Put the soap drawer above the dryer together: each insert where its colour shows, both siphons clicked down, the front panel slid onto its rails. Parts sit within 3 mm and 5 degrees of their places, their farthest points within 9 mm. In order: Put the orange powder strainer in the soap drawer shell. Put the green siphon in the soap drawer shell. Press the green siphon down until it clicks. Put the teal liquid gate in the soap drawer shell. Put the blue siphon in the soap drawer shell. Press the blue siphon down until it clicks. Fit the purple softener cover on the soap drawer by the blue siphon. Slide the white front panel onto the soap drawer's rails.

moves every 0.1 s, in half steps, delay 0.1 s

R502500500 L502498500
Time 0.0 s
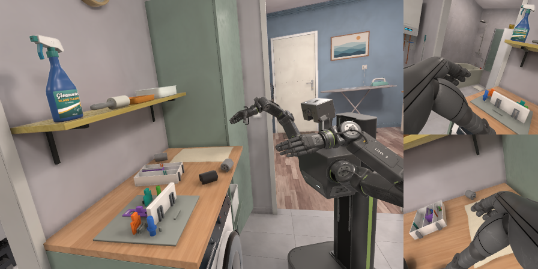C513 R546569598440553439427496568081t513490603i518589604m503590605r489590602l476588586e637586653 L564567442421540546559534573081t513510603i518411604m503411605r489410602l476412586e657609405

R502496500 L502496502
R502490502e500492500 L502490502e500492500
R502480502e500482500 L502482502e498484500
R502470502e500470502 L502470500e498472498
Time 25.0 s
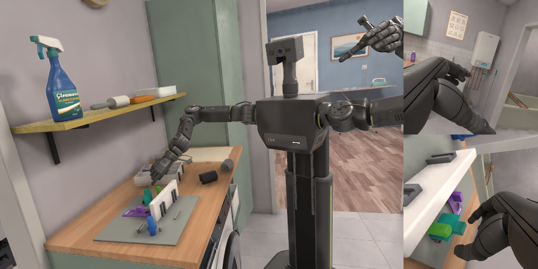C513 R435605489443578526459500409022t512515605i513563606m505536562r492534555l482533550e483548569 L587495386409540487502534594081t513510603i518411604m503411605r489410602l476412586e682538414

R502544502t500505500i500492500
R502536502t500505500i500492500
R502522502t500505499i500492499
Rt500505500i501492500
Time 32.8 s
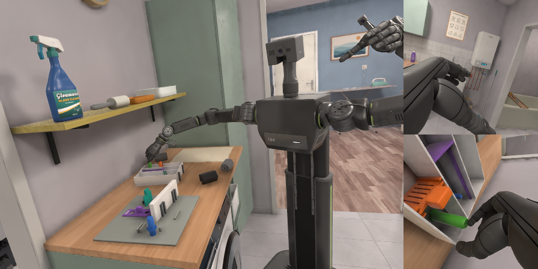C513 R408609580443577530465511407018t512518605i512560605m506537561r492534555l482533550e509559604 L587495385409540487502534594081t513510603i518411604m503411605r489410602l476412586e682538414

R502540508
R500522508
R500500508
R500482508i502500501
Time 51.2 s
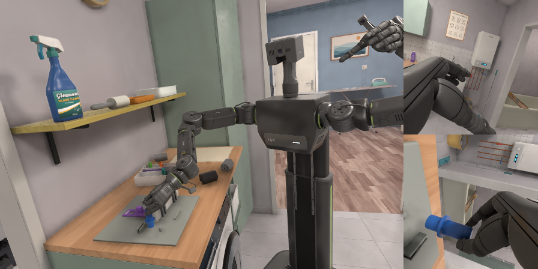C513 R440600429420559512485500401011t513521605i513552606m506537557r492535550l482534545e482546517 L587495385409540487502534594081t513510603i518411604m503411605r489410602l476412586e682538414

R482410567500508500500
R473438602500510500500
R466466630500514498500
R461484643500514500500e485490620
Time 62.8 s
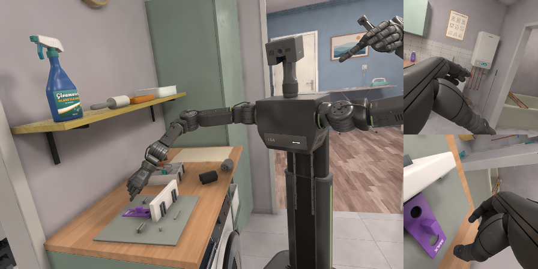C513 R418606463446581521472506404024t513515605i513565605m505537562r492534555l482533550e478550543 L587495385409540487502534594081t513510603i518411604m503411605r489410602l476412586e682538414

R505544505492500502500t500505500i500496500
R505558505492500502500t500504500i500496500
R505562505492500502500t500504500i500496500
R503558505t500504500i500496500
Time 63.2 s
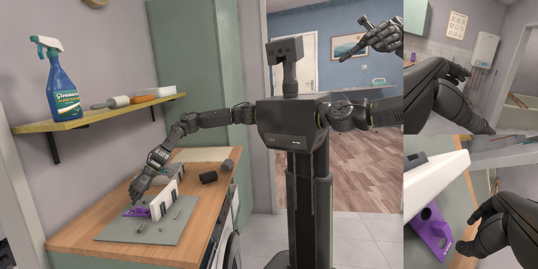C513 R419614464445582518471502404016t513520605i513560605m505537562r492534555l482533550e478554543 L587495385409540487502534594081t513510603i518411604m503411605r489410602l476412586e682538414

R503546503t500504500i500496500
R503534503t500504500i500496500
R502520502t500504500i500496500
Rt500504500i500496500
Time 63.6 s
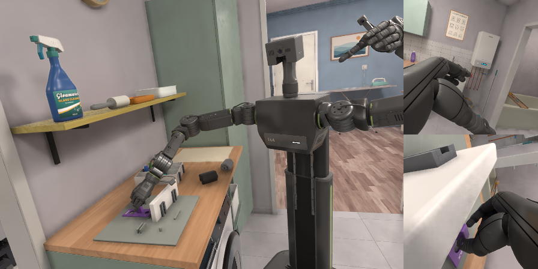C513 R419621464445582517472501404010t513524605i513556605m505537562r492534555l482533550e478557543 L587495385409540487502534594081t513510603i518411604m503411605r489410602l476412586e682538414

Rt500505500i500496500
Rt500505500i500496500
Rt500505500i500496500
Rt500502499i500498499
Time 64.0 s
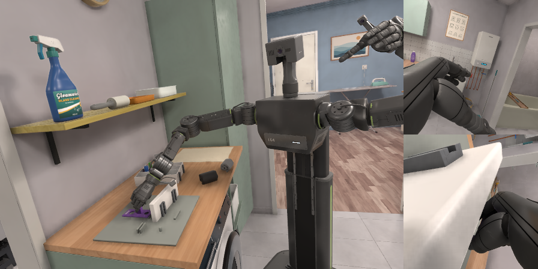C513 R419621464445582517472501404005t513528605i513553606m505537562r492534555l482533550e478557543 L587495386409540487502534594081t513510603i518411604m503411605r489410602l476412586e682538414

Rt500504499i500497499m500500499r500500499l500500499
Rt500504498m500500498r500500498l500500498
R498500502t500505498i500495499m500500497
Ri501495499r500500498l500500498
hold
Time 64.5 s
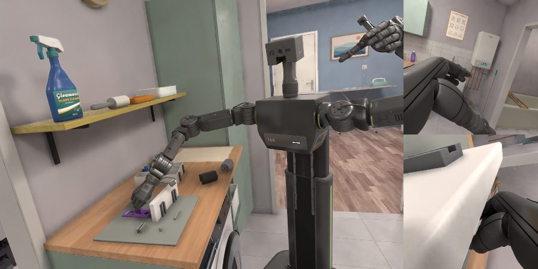C513 R419621464445582517472501404004t513528604i513552605m505537560r492534554l482533548e478557543 L587495385409540487502534594081t513510603i518411604m503411605r489410602l476412586e682538414

hold
R501496504
R501492504e500488498
R501480504
R500466502
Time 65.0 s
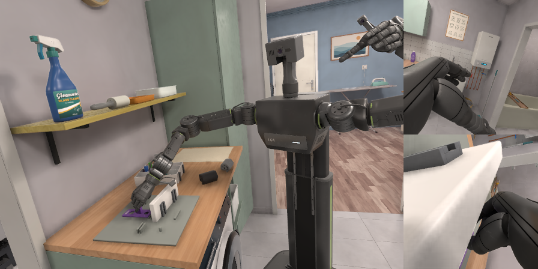C513 R419621464445582517472501404004t513528604i513552605m505537559r492533553l482533547e478556543 L587495385409540487502534594081t513510603i518411604m503411605r489410602l476412586e682538413

R501442506
R501420514
R500410539502498502500
R500414566503496503500
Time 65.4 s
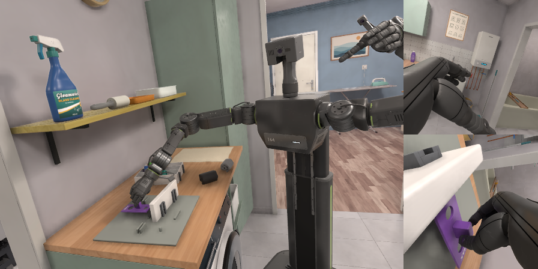C513 R419612465445582517472501404004t513528604i513552605m505537559r492533553l482533547e478552546 L587495385409540488502534594081t513510603i518411604m503411605r489410602l476412586e682538413

R498438597503494503500
R497462621505494503500
R494482636505492503500
R496492642505492505500
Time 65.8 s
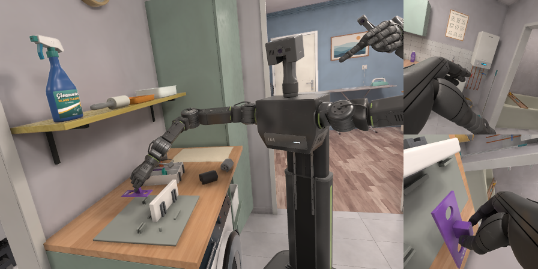C513 R418603479443580517474502403004t513528604i513552605m505537559r492533553l482533547e480549562 L587495386409540488502534594081t513510603i518411604m503411605r489410602l476412586e682538413

R494498644505492505500
R496500646505492505500
R496500646507492505500
R496500646507492505500
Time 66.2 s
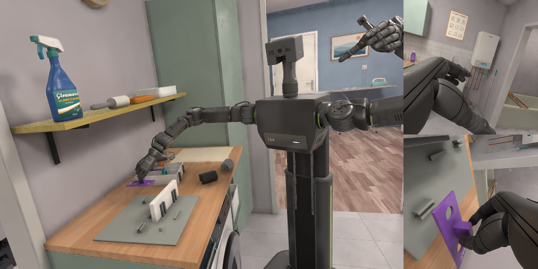C513 R417602501440578516479504402004t513528604i513552605m505537559r492533553l482533547e488550580 L587495386409540488502534594081t513510603i518411604m503411605r489410602l476412586e682538413

R496500644507492505500
R494500644505492505500
R496500644505492505500
R496500644505492505500e568522567
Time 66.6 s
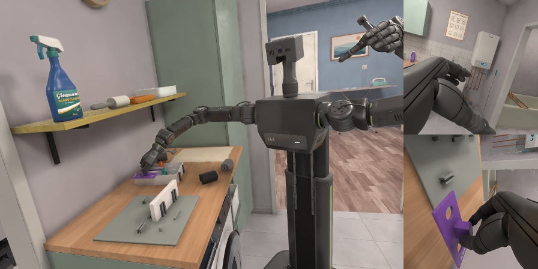C513 R416602523437576516483507402004t513528604i513552605m505537559r492533553l482533547e497552594 L587495386409540488502534594081t513510603i518411604m503411605r489410602l476412586e682538413

R496498644505492505500e564526560
R496498642505492505500
R496500632505494505500
R496502617505494503500
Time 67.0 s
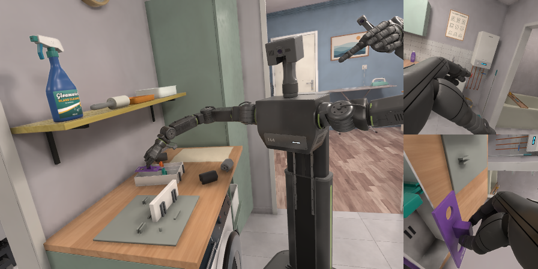C513 R415602545435574515487509401004t513528604i513552605m505537559r492533553l482533547e507556602 L587495386409540488502534594081t513510603i518411604m503411605r489410602l476412586e682538414

R499504590505496503500
R500504566504496501500
R500504539
hold
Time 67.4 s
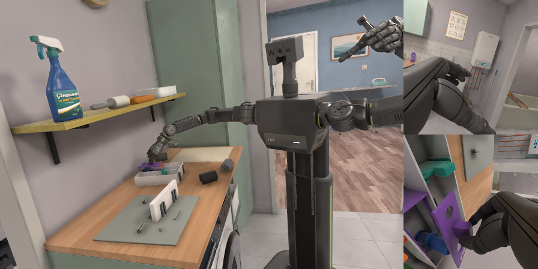C513 R415603559433573515489511401004t513528604i513552605m505537559r492533553l482533547e511557605 L587495386409540487502534594081t513510603i518411604m503411605r489410602l476412586e682538414

hold
hold
hold
hold
Rt501504500m500500499r500501499
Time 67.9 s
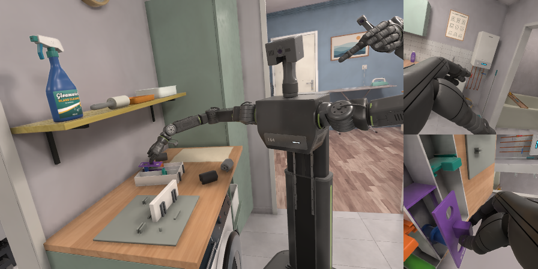C513 R414603561433573515490512401004t513528604i513552605m505537559r492533553l482533547e512557606 L587495386409540487502534594081t513510603i518411604m503411605r489410602l476412586e682538414

hold
R504496499
hold
hold
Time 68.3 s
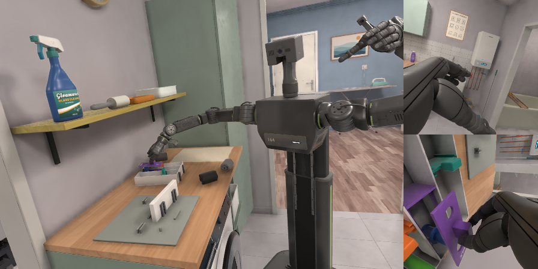C513 R415603561433573515490512401004t513528605i513552605m505537558r492534552l482533547e512557606 L586495386409540487502534594081t513510603i518411604m503411605r489410602l476412586e682538414

R502498500
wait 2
R503502503503496505500
R505506505506494507500
R505510505506494507500
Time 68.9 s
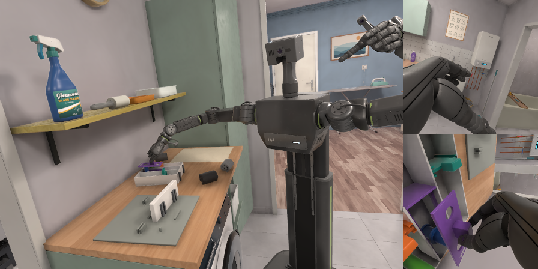C513 R415604561432572515491513401004t513528605i513552605m505537558r492534552l482533547e512558606 L586495386409540487502534594081t513510603i518411604m503411605r489410602l476412586e682538414

R505512503
R502514502
R502518502
R500520502
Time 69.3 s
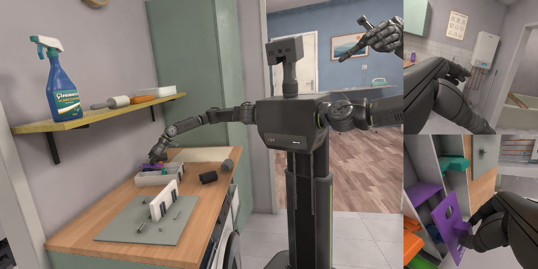C513 R415606561431570515492514401004t513528605i513552605m505537558r492534552l482533547e512558606 L587495386409540487502534594081t513510603i518411604m503411605r489410602l476412586e682538414

R500520502
R502518502
R502514500
R504512499
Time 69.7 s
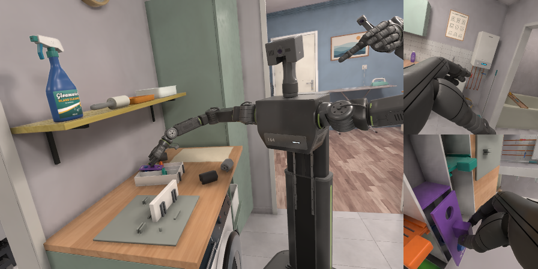C513 R415609561431570515492514401004t513528605i513552605m505537558r492534552l482533547e512558606 L586495386409540487502534594081t513510603i518411604m503411605r489410602l476412586e682538414

R505510497
R504510499498500500500
R504510499496500499500
R501512504491500496500
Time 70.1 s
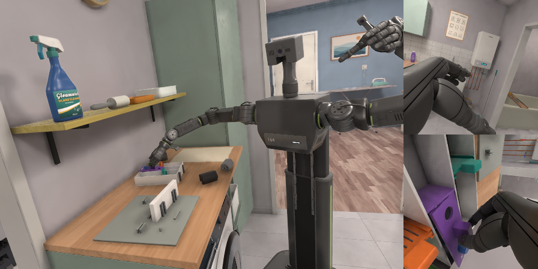C513 R415611561431570515492513401004t513528605i513552605m505537558r492534552l482533547e511558605 L587495386409540487502534594081t513510603i518411604m503411605r489410602l476412586e682538414

R501512504486500493500
R497512507482500492500
R497510507482500492500
R499506506487500495500
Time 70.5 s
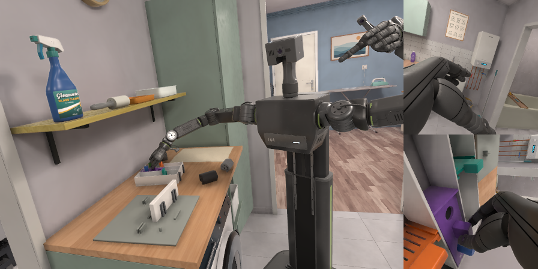C513 R415613561434574509493506400004t513528605i513552605m505537558r492534552l482533547e511559605 L587495386409540487502534594081t513510603i518411604m503411605r489410602l476412586e682538414

hold
hold
hold
hold
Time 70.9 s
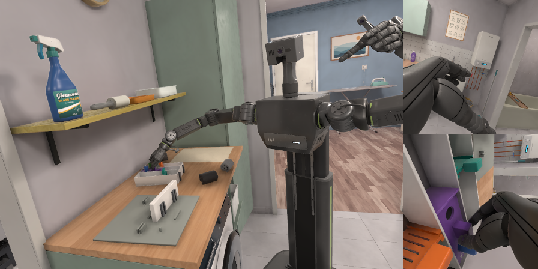C513 R415614562434575507493503400004t513528605i513552605m505537558r492534552l482533547e511560605 L587495386409540487502534594081t513510603i518411604m503411605r489410602l476412586e682538414

hold
R500502500t500503499i500498499
Rt501500500i500499500
Rt500499500i500501500
R500498502t500498500i500502500
R500496502t500498500i500503500
R500490502t500497500i500503500
R502480500t500491500i500508500m500500502r500500501l500500501
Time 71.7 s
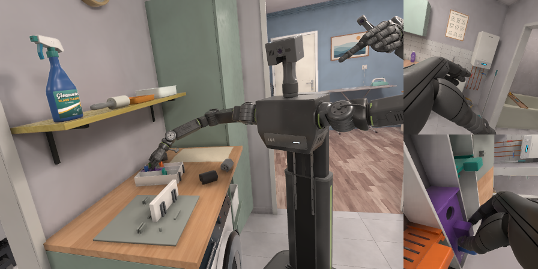C513 R414614562435575507493503400009t513525605i513555605m505537558r492534552l482533547e511560605 L586495386409540487502534594081t513510603i518411604m503411605r489410602l476412586e682538414

R502466500t500487499i499513500r500500502
R503442497500498500500t500488499m500499503r500499502
R506422489500496500500m500500502r500500502l500500501
R515420464504486501500i500502500m500500502r500500502l500500501
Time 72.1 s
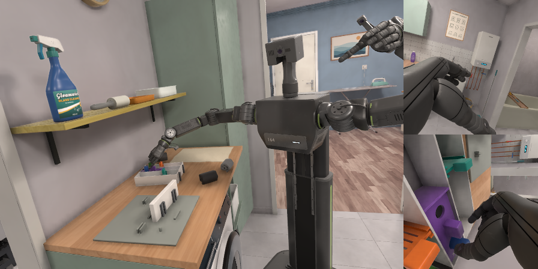C513 R415607561435575506494503400027t512512604i512567605m505536561r492534554l482533548e512559605 L586495386409540487502534594081t513510603i518411604m503411605r489410602l476412586e682538414

R527432433509474502500l500500501
R537456404511462502500l500500501
R545476384513454501500
R547488375513450501500 L502500500
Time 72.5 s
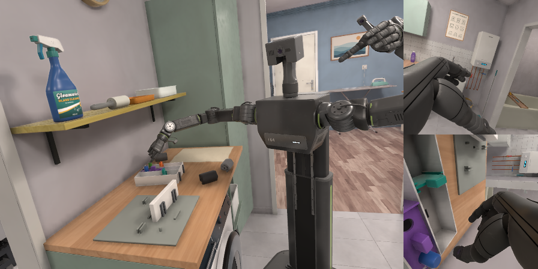C513 R419598549433575499510508401029t512511604i513568605m505537562r492534555l482533549e510557604 L587495386409540487502534594081t513510603i518411604m503411605r489410602l476412586e682538414

R550496371511446502500
R550498371508444500500
R550498371506442499500
R550498371504440499500
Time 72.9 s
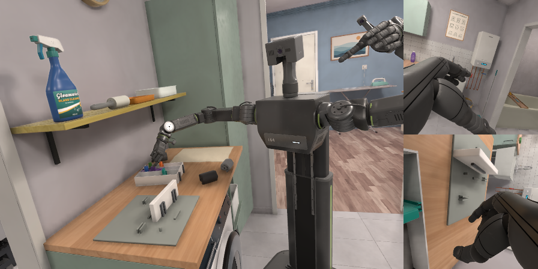C513 R426598528435575484537513408029t512511604i513568605m505537562r492534555l482533550e503554599 L586495386409540487502534594081t513510603i518411604m503411605r489410602l476412586e682538414

R548498371500440498500
R548498371498440498500
R548498371495438497500
R548498373493438495500e441476415
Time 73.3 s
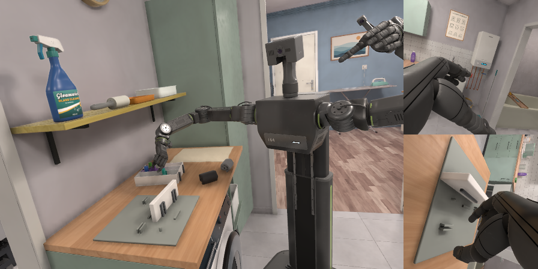C513 R433598508444575465565513425029t512511604i513568605m505537562r492534555l482533550e494551590 L586495386409540487502534594081t513510603i518411604m503411605r489410602l476412586e682538414

R547498373489438494500e441476404
R545500374486440493500
R543500376484442493500
R539502387484448493500e456512399
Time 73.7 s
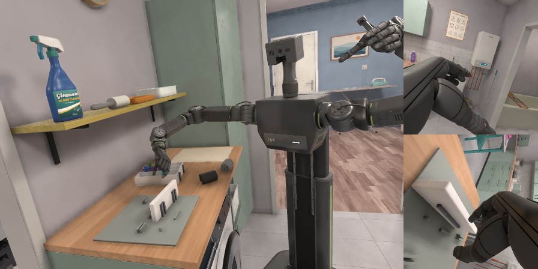C513 R441598487462574445586507449029t512511604i513568605m505537562r492534555l482533550e485548575 L586495386409540487502534594081t513510603i518411604m503411605r489410602l476412586e682538414

R535506405484454493500e466528409 Le500500500
R526512431489466494500e476534427
R517518455491478496500e488532453
R511516477
